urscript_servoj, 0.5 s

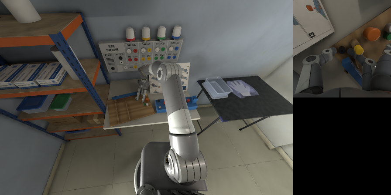R joints -7 60 16 70 -34 61 -151, 713 195 874, 0 0 -100, -95 32 0, 33, tips 0 -29 176, 30 125 157, 0 27 178, -30 124 158. Torso joints 820. Base. Camera 15 158 1683, 61 1 -79, 2 -100 0
servoj([-0.1254, 1.0546, 0.2836, 1.2251, -0.5938, 1.0569, -2.6411])
rq_move(200)
set_thumb([0.000, -0.029, 0.176])
set_index([0.030, 0.125, 0.157])
set_middle([0.000, 0.027, 0.178])
set_ring([-0.030, 0.124, 0.158])
set_torso([0.820])
set_base([0.000, 0.000, 0.0000])

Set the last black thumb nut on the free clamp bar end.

servoj([-0.1258, 1.0558, 0.2837, 1.2275, -0.5934, 1.0514, -2.6380])
rq_move(213)
set_thumb([0.000, -0.026, 0.176])
set_middle([0.000, 0.023, 0.178])
set_ring([-0.030, 0.125, 0.157])
set_base([0.000, 0.000, -0.0001])
